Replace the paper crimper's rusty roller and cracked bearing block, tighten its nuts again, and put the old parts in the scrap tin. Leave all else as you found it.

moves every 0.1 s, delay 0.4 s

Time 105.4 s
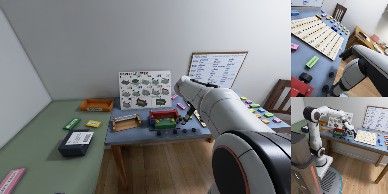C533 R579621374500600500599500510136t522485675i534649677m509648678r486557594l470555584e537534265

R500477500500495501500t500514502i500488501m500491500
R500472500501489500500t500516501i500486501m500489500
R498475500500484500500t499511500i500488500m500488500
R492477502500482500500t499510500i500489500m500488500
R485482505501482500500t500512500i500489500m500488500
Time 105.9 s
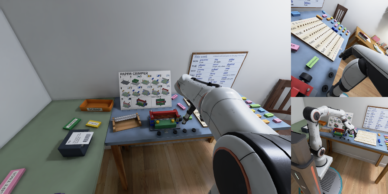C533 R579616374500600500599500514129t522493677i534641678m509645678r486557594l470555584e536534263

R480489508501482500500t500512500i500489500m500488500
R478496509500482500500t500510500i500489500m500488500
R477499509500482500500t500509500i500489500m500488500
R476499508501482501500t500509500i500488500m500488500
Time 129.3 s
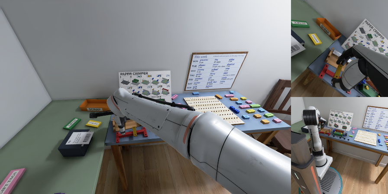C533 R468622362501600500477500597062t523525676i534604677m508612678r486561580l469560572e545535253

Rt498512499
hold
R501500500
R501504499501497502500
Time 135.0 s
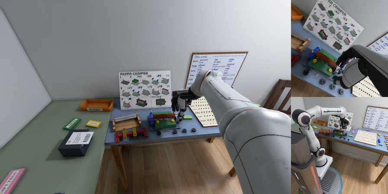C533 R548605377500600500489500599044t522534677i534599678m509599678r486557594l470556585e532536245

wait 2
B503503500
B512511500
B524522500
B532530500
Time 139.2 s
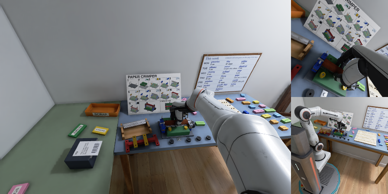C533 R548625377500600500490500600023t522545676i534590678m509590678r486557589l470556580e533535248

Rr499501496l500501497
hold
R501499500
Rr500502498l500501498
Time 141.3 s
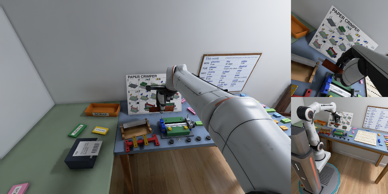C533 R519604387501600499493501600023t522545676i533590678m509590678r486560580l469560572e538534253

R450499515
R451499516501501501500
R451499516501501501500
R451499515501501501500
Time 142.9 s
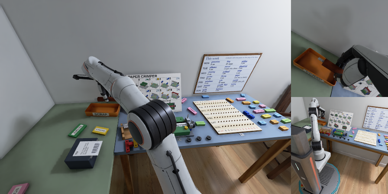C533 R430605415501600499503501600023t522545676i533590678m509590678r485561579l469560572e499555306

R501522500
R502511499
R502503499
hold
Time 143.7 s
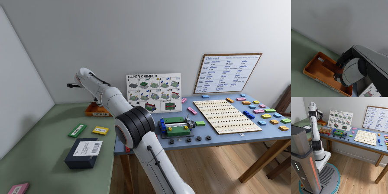C533 R419619419501600500504500600023t522545676i533590678m509590678r485561579l469560572e493561310

R502496499
Rt502534488r500501500
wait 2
R500507499500500501500
R500516499
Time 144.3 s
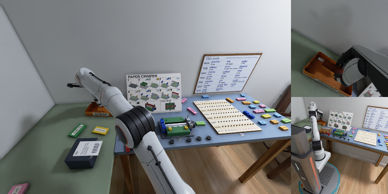C533 R419619419500600500504500600023t521545676i533590678m509590678r485561579l469560572e493561310

R500520499
R500517499
R501513498
R501509498
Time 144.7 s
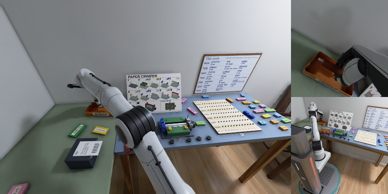C533 R419623419500600500504500600023t521545676i533589678m508590678r485561579l469560572e493561310

R501503499
hold
hold
hold
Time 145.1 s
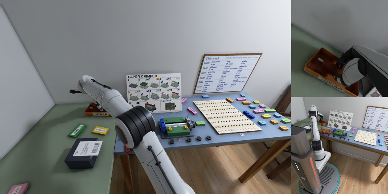C533 R418630418500600500504500600023t521545676i533589678m508590678r485561579l469560572e493561309

Rt501518495i499491497m500491496
R501495499t501500500i500499500m500499500
Rt500499500i500501500m500501500
Rt500499500i500502500m500502500
Rt500499500i500503500m500503500
R501498499t500495500i500504500m500504500r500497504l501498505
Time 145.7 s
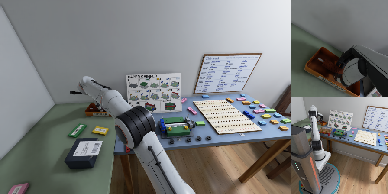C533 R418630418500600500504500600024t521544677i533589678m509590678r485561579l469560572e493561309

R501495500r501496506l500498504
R501491499i501502500r500499507l501497508
R501484499r500499504l500499505
R501477499r500500503l500501504
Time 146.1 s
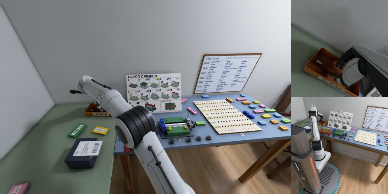C533 R418629418500600500504500600029t521542677i533592678m509593678r485561580l469560572e493561309

R501471499r500500503l501500502
R501472499r500500503l501500502
R501482499r500500503
Rr500500503l500499502
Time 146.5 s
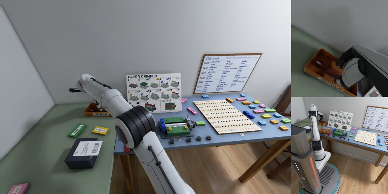C533 R418624418500600500504500600035t521538677i534595678m509595678r486558587l469557580e493561309

Rr500500503
Rr500499502l501499501
R502496499t500497500i500502500m500503500l501500501
R502486499t500492500i500508500m500508500
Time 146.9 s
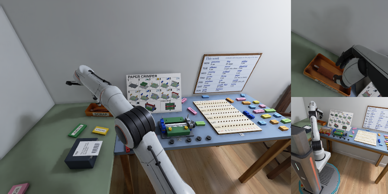C533 R418615418500600500504500600035t521538677i534595678m509595678r486558591l469557583e493561310

R503476498t500487500i500513500m500513500
R513474492t500484500i500516500m500516500
R525477486500499500500t500483500i500516500m500516500
R536484480m500511500
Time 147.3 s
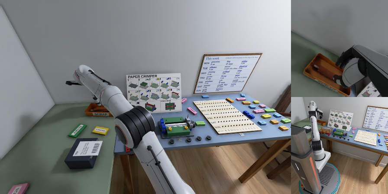C533 R419613418500600500504500600042t521535677i534598678m509598678r486557594l470556584e493561310

R541494477500499500500
R543499475500499500500
R546499474500499500500
R546499473499499500500
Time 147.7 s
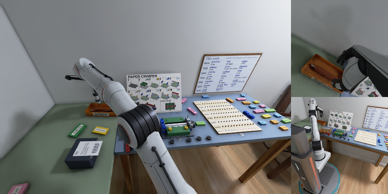C533 R426604414499600500503500600078t521517677i534616678m509616678r486557594l470556585e501551303

R546500474499499499500
R547500477499499499500
R547499480499499499500
R550499484499499499500
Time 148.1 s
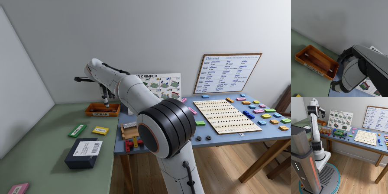C533 R445604404498600501501499600084t521514677i534619678m509619678r486557594l470556585e517539287

R551498488499499499500
R551499492499499499500
R551499493499499499500
R551499492500499499500
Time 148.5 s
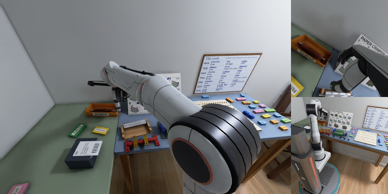C533 R465604394499600501499499600084t521514677i534619678m509619678r486557594l470556585e530535273

R551499492500499499500
R551499492500499499500
R551499493500499499500
R550499493500499499500
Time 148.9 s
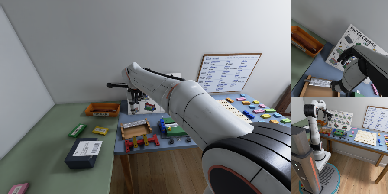C533 R488604391499600500497500600084t521514677i534619678m509619678r486557594l470556585e537534262

R552500492499499499500
R551500492
R551500493500499499500
R551499493
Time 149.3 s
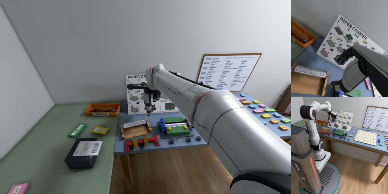C533 R510604388499600501495499600084t521514677i534619678m509619678r486557594l470556585e538534252

R552500492500499499500
R551500492
R551499493499499499500
R550500493499499499500
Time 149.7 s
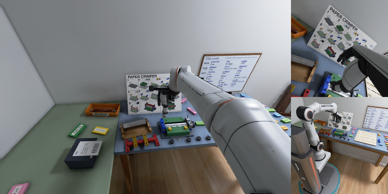C533 R533604385499600501494499600084t521514677i534619678m509619678r486557594l470556585e535535248

R549504493500499499500
R538517494500499499500
R524531497
R511536499499499499500
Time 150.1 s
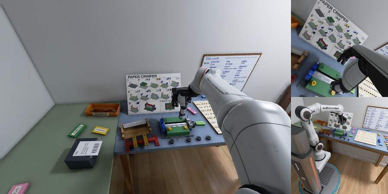C533 R555604381499600500492500600084t521514677i534619678m509619678r486557594l470556585e532535251

R503532499
R500525499
R499517500
R499509500
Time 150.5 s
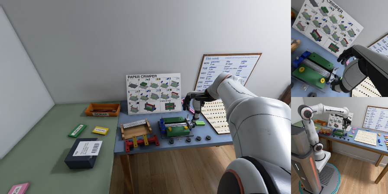C533 R570614379499600500491500600084t521514677i534619678m509619678r486557594l470556585e533534256

hold
hold
hold
hold
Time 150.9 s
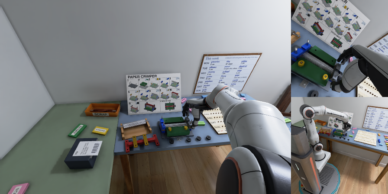C533 R570623379499600500490500599084t521514677i534619678m509619678r486557594l470556585e534534258

hold
hold
R499500500
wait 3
R500500500t500506500i500495500m500495500
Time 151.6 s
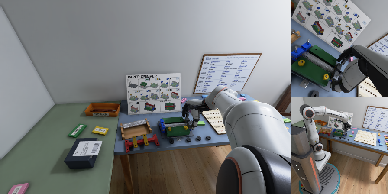C533 R569624379499600500490500599084t521514677i534619678m509619678r486557594l470556585e534534258

R500500501500500499500
Rt500506500i500495500m500495500
Rt500504500i500495500m500495500
Rt500504500i500495500m500495500
Rt500504500i500495500m500495500
Rt500502500i500499500m500499500
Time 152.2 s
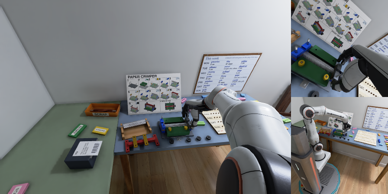C533 R569624380500600500490500599075t521519677i534614678m509615678r486557594l470556585e534534258

Rt501507499i499496499m500497499r500501497l500500498
Rt501513498i499494499m500494498r500500496l501500496
Rt501515498i499493499m500493498r500500496
Rt501516498i499491499m500492498r500500496l501501496
Rr500500496l501501496
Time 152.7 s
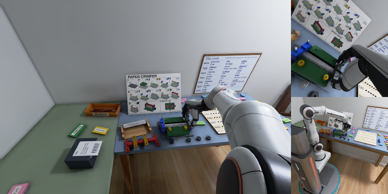C533 R569624380500600500490500599068t521521677i534610678m509611678r486557592l470556583e534534258

R500498499r500501496
R500490499t500515498r500501496l500501497
R500481499r499501496l500501497
R500471499
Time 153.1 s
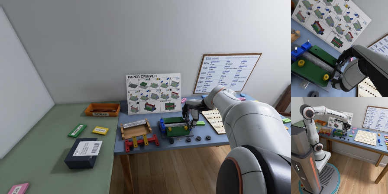C533 R569624380500600500490500599066t522522676i534610678m509610678r486557587l470557579e534534258

R498464500500499500500r499501497l500501497
R489462501501496499500
R477467503501492499500
R462479506501489499500r500502499l500501499
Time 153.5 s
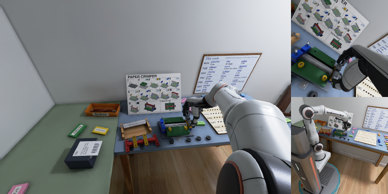C533 R569617379500600500490500600066t521522676i534610678m509611678r486558583l470558575e533534256

R451492509502488498500
R448500509502488498500
R447501508502488499500r500502499
R447501509502488500500
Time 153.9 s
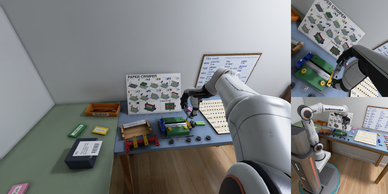C533 R557603382503600502477498597066t521522676i534609678m509610678r486559580l469559573e532534253

R447501509502488500500
R447501509503488499500
R447500509503488499500
R448500508502488500500
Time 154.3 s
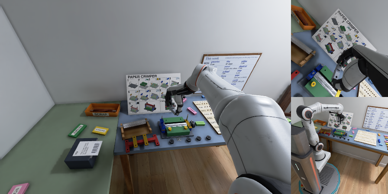C533 R537603385505600505462497593066t521522676i534609678m509610678r486561579l469560572e535534252

R447500509502487500500
R448501509503488500500
R447500509503488500500
R447500509503488500500
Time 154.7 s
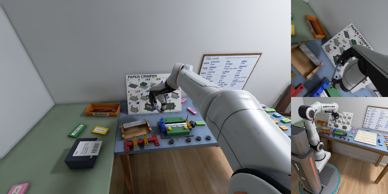C533 R514603389507599509446496584066t521522676i534609678m509610678r486561579l469560572e537534256

R447501508502487500500
R447501508502487500500
R449500509503488500500
R449500511503488500500
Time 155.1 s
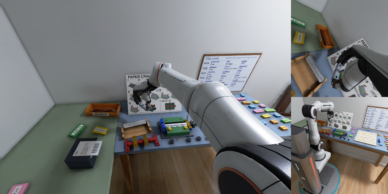C533 R491602394508599513431495573066t521522676i534609678m509610678r486561579l469560572e536534264

R449500513503488499500
R450501517502488499500
R451500520502488500500
R453501521503488500500
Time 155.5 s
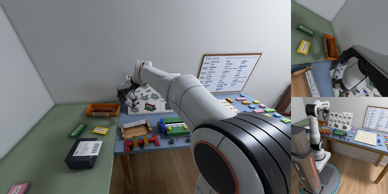C533 R468602398507598517419496558066t521522676i534609678m509610678r486561579l469560572e531535276

R453500521503487500500
R452500522503487500500
R454500522503488500500
R456500520503489500500
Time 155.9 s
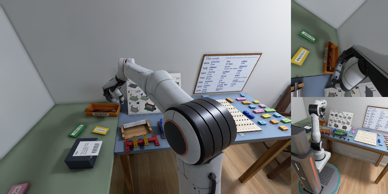C533 R446603406507597521410497543066t521522676i534609678m509610678r486561579l469560572e522540291

R460500519502490500500
R467501516502491500500
R475505512502493501500
R480505510502494501500
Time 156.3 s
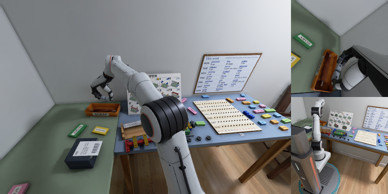C533 R425602415505597525403499525066t521522676i534609678m509610678r486561579l469560572e509551308

R480505510502494500500
R484512508502494500500t502515499m500492499
R491525504501493500500
R498529501501494500500
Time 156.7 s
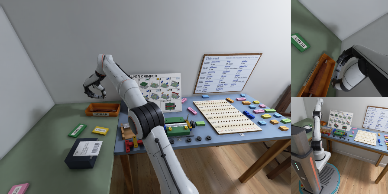C533 R413604421503596528401499514066t521522676i534609678m509610678r486561579l469560572e499566320

R501526500501497500500
R501517499
hold
R501500499
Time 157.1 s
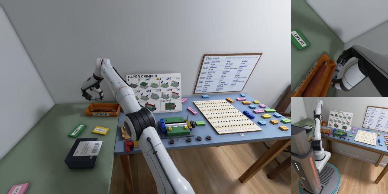C533 R408614424502596529400500504066t522522677i534609678m509610678r486561579l469560572e496574324

hold
hold
hold
hold
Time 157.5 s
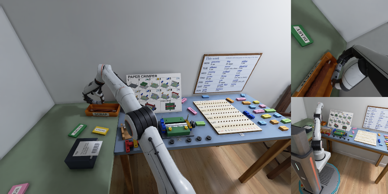C533 R408618424501595530400500503066t522522677i534609678m509610678r486561579l469560572e497571323

R502498499
Rt500516498
hold
R501498499
hold
R501500499
R502507498
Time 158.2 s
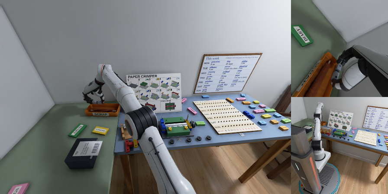C533 R408618424501595530400500503066t522522677i534609678m509610678r486561579l469560572e497571323

R503515498
R503519498
R502519499
R501515499
R501510499
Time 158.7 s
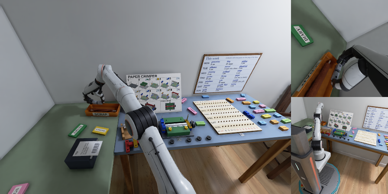C533 R408621424501595530400500503066t522522677i534609678m509610678r486561579l469560572e498570322

R501504499
R501500499
hold
hold
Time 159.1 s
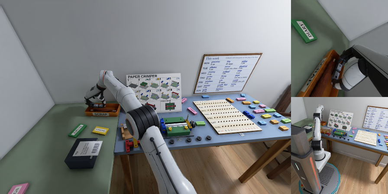C533 R409629423501595530400500503066t522522677i534609678m509610678r486561579l469560572e498569322

R501497499t500509499i500496500m500496499
R501496499t500501500i500499500m500499500
R501496499t500499500i500501500m500501500
R501497499t500499500i500502500m500502500
R501496499t500499500i500502500m500502500
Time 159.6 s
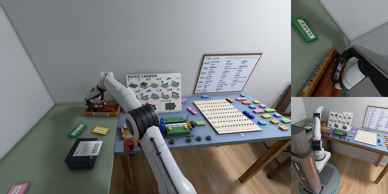C533 R409629423501595530400500503067t522522677i534609678m509610678r486561579l469560572e498569322

R501495499t500498500i500503500m500503500
R501493500t500493500i500507500m500507500r500499502l500499502
R501491500r500500506l501497507
R501484499t500496500r500498506l500498505
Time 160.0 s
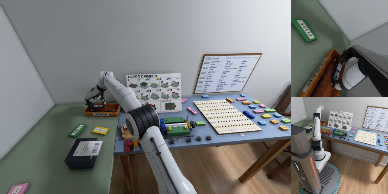C533 R409628423501595530400500503071t522520677i534612678m509612678r486561579l469560572e498569322

R501475499500501500500r500495506l501498507
R501466499499504500500r500497506l500500504
R503461498499505500500r500499507
R513461493500506501500l501500502
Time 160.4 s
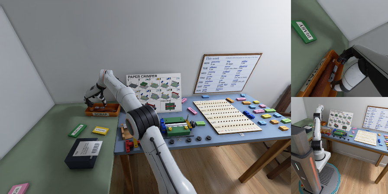C533 R409623424501595530400500504084t521514677i534618678m509619678r486560585l469557578e498569322

R525467487500507501500
R534479483499507500500
R536493482499506500500l500499501
R539500481499506500500
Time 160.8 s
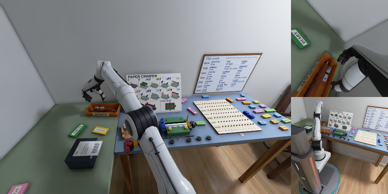C533 R412607422503596529401499512084t521513677i534619678m509619678r486557593l469557583e499567321

R544499478499507500500l500499501
R547498476499507500500l501500501
R548498476499508500500
R547499477499508499500
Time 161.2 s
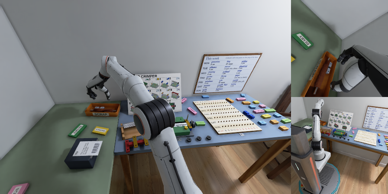C533 R426604415504596528402499520084t521513677i534619678m509619678r486557593l469556584e510550307

R548499477499507499500
R549499480498507499500
R549499486498507499500
R552500493498508499500
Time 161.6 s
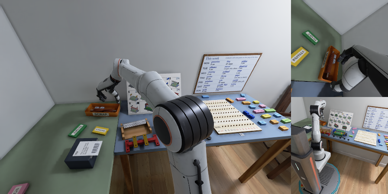C533 R447604405506596527405497532084t521513677i534619678m509619678r486557593l470556584e523539290

R553499500498508500500
R553499504498507500500
R553499504499507499500
R553500504499508499500
